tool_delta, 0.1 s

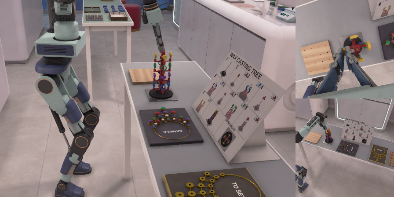R 75 431 1448, 28 96 5, 17 0 -98, 7. Base. Camera 658, 1 43 90, 100 -3 0

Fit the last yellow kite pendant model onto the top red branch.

R499500503500500500501 B500500500
